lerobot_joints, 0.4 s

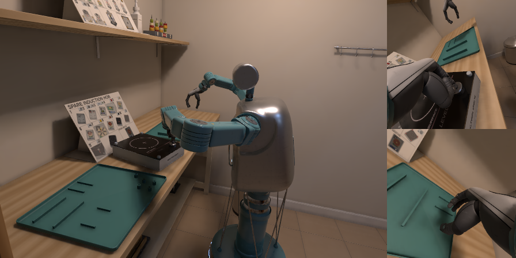R joints 135 70 -98 122 78 -85 61, 501 -319 172, 0 0 -100, 99 -17 0, 46, tips 15 17 124, 24 78 126, 6 78 125. L joints 126 67 -108 124 110 -44 -5, 453 164 95, -4 -17 -98, -52 84 -13, 0, tips 21 -44 80, 17 -47 124, 6 -44 75. Torso joints 195. Base. Camera 57 1163 529, 26 -91 -32, -95 -30 6
{"right_j1.pos": 134.9, "right_j2.pos": 70.5, "right_j3.pos": -97.7, "right_j4.pos": 122.1, "right_j5.pos": 78.3, "right_j6.pos": -85.0, "right_j7.pos": 60.8, "right_grip.pos": 48, "right_thumb_x.pos": 14.8, "right_thumb_y.pos": 16.7, "right_thumb_z.pos": 124.4, "right_index_x.pos": 23.5, "right_index_y.pos": 77.6, "right_index_z.pos": 125.6, "right_middle_x.pos": 6.3, "right_middle_y.pos": 77.6, "right_middle_z.pos": 125.5, "left_j1.pos": 126.5, "left_j2.pos": 67.0, "left_j3.pos": -108.3, "left_j4.pos": 124.2, "left_j5.pos": 109.7, "left_j6.pos": -43.7, "left_j7.pos": -5.3, "left_grip.pos": 0, "left_thumb_x.pos": 21.4, "left_thumb_y.pos": -43.6, "left_thumb_z.pos": 80.4, "left_index_x.pos": 17.3, "left_index_y.pos": -46.9, "left_index_z.pos": 124.2, "left_middle_x.pos": 6.1, "left_middle_y.pos": -43.5, "left_middle_z.pos": 74.6, "t1.pos": 194.5, "forward.pos": 0.0, "left.pos": 0.0, "turn_left.pos": 0.0}

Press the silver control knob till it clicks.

{"right_j1.pos": 134.8, "right_j2.pos": 70.5, "right_j3.pos": -97.8, "right_j4.pos": 122.1, "right_j5.pos": 78.1, "right_j6.pos": -84.9, "right_j7.pos": 60.8, "right_grip.pos": 48, "right_thumb_x.pos": 14.7, "right_thumb_y.pos": 16.8, "right_thumb_z.pos": 124.4, "right_index_x.pos": 23.5, "right_index_y.pos": 77.3, "right_index_z.pos": 125.6, "right_middle_x.pos": 6.3, "right_middle_y.pos": 77.3, "right_middle_z.pos": 125.4, "left_j1.pos": 129.8, "left_j2.pos": 66.4, "left_j3.pos": -107.9, "left_j4.pos": 123.3, "left_j5.pos": 112.8, "left_j6.pos": -46.3, "left_j7.pos": -5.2, "left_grip.pos": 0, "left_thumb_x.pos": 21.4, "left_thumb_y.pos": -43.9, "left_thumb_z.pos": 80.4, "left_index_x.pos": 16.8, "left_index_y.pos": -48.4, "left_index_z.pos": 124.8, "left_middle_x.pos": 6.4, "left_middle_y.pos": -44.0, "left_middle_z.pos": 75.1, "t1.pos": 195.8, "forward.pos": 0.1, "left.pos": 0.0, "turn_left.pos": 0.0}
